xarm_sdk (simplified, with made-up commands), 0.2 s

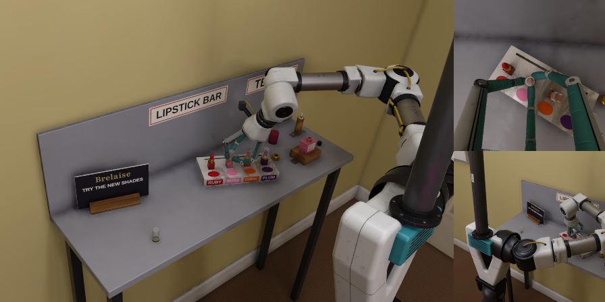R 594 -158 73, 46 5 -89, -39 -89 -25, 13, tips 0 -13 197, 19 0 199, -4 6 193. Base. Camera -152 680 858, 56 -61 -56, -68 -73 11
arm.set_servo_cartesian([593.6, -158.1, 72.8, -164.3, -23.0, -29.8])
arm.set_gripper_position(64)
arm.move_thumb(0.0, -12.9, 197.3)
arm.move_index(18.6, -0.4, 198.6)
arm.move_middle(-3.9, 6.4, 193.3)
base.move(0.0, 0.0, 0.0)

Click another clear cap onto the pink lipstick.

arm.set_servo_cartesian([595.2, -160.0, 59.4, -165.0, -22.5, -29.5])
arm.set_gripper_position(143)
arm.move_thumb(0.0, 13.4, 186.7)
arm.move_index(-23.1, -13.7, 179.6)
arm.move_middle(20.3, -11.7, 181.9)
